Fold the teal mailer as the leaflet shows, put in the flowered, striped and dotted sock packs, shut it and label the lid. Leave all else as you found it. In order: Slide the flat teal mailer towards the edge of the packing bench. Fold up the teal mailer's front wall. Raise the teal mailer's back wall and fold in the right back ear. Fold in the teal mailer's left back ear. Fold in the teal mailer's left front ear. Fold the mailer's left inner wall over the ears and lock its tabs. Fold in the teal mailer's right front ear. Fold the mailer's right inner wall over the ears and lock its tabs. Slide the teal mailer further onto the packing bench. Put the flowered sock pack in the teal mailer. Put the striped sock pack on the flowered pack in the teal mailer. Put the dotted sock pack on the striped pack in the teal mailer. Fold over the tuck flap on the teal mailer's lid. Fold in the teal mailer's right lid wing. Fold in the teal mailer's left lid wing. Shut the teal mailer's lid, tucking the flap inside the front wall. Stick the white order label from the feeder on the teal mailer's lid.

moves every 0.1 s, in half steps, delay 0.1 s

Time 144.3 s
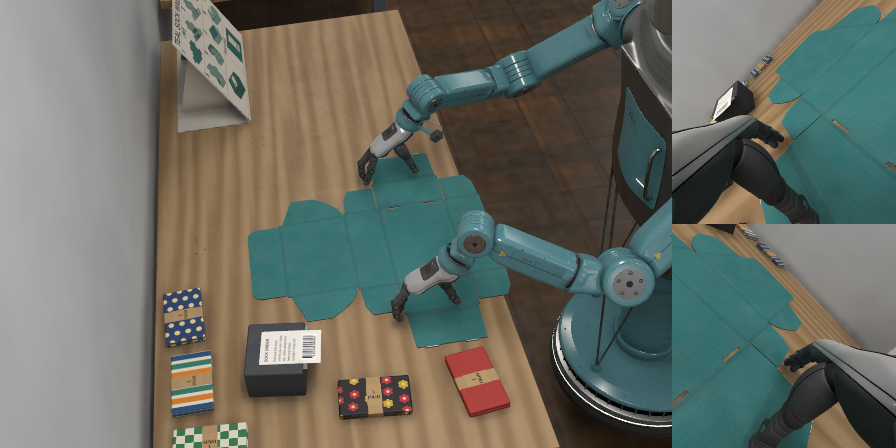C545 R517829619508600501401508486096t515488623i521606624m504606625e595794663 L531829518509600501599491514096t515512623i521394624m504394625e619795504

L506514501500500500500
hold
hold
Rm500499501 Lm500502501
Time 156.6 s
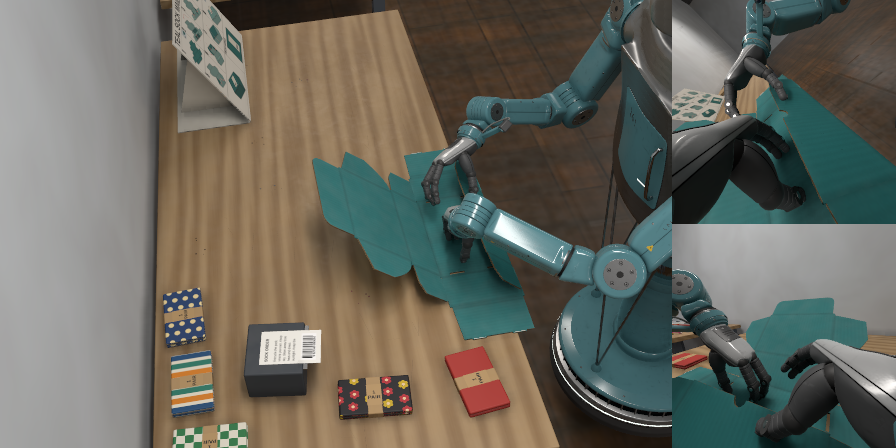C545 R550818586504565424405478477072t516503625i521590625m504590625e630817663 L551830561499600500523500403052t513487624i522420625m504419625e616793506

R503494510 Lm500501501
R513468533499502498500t498507500 Lt505498501
R515448554498502497500t497505500 Lt506498500i498500500m500499500
R504442569498502497500t497502500
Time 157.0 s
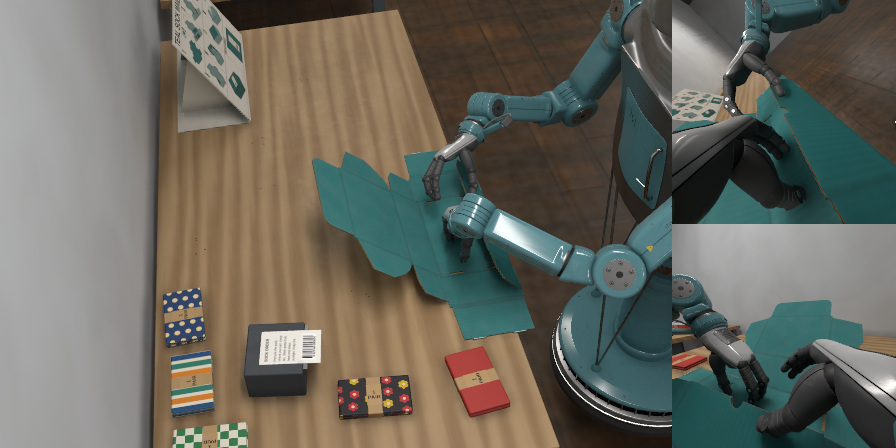C545 R552813590503565424405479478068t516507625i521590625m504590625e631817667 L551830561499600500523501403051t513487625i522420626m504421626e616793506

R480456575496500495500t498500500
R452476574496500495500t500497499 Lt507499501
R430492573498502497500t501495499 L505524496
R420498574499502496500
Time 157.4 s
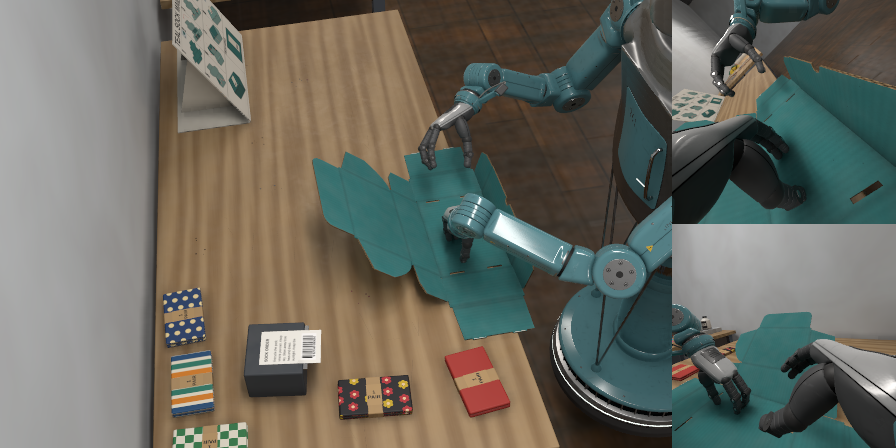C545 R546805605504563423404481479068t514507625i521590625m504590625e625812676 L551830561499600500523500403052t514487624i521419626m504420625e616793506

R419504572498502494500t501497500
R420514566498502497500 Lt507499500i500501500
R419526559498502497500 Lt508499500
R420538551498504497500
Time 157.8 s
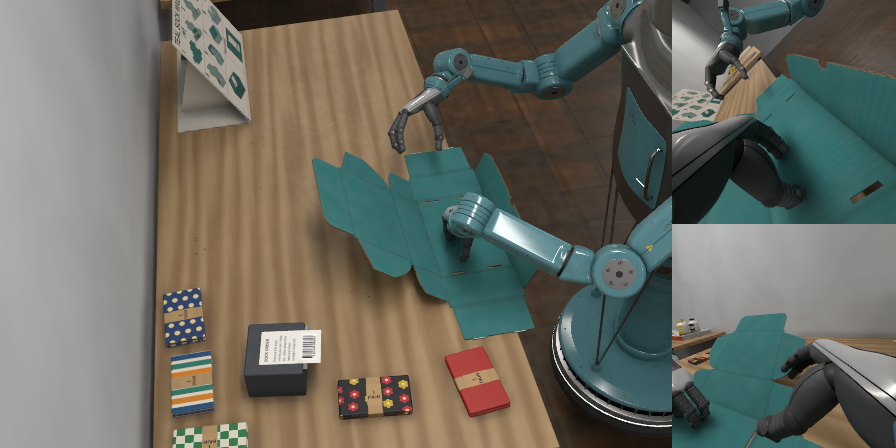C545 R531806618505562422403483481072t515503624i521590625m504590625e617807679 L551830561499600500523500403052t514486625i520419626m504420625e616793506

R422548539498504497500 Li500501500
R423558523499504496500 Lt508499500i500501500
R427560507
R433562492500502497500 Lt508499500
